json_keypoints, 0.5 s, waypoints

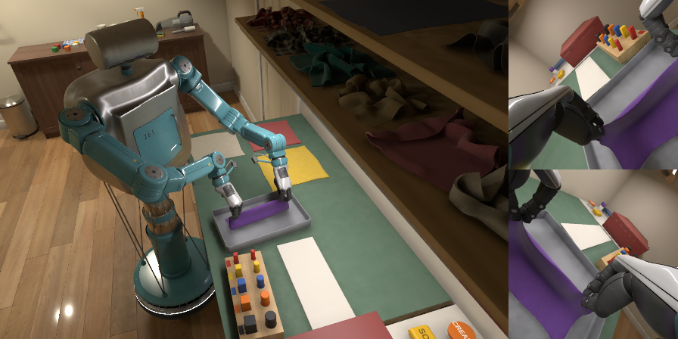R 451 -3 75, 0 0 -100, 90 -44 0, 0, tips 15 31 123, 21 45 124, 3 45 124. L 565 156 78, 0 0 -100, -79 62 0, 0, tips 15 -33 124, 21 -46 124, 3 -45 125. Base. Camera 1078 -771 1033, -45 66 -60, 85 53 -6
{"right": {"points": [451.1, -2.7, 194.7, 442.4, 1.7, 74.7, 460.4, -7.0, 74.7], "thumb": [15.1, 31.2, 123.4], "index": [20.5, 45.1, 123.8], "middle": [2.9, 44.6, 124.3]}, "left": {"points": [565.1, 155.4, 198.1, 557.1, 162.0, 78.1, 572.8, 149.7, 78.1], "thumb": [15.0, -33.1, 124.3], "index": [21.3, -46.3, 124.3], "middle": [2.8, -45.1, 124.8]}, "base": [0.0, 0.0, 0.000]}

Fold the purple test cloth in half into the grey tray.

{"right": {"points": [454.4, -4.3, 190.5, 445.8, 0.1, 70.4, 463.8, -8.6, 70.5], "thumb": [17.3, 54.4, 115.3], "index": [18.8, 30.0, 115.8], "middle": [5.3, 37.7, 120.2]}, "left": {"points": [568.0, 152.5, 193.0, 560.1, 159.2, 73.0, 575.9, 146.8, 73.0], "thumb": [18.3, -60.3, 113.9], "index": [18.5, -30.9, 116.0], "middle": [4.9, -38.1, 120.8]}, "base": [0.0, -0.1, 0.000]}
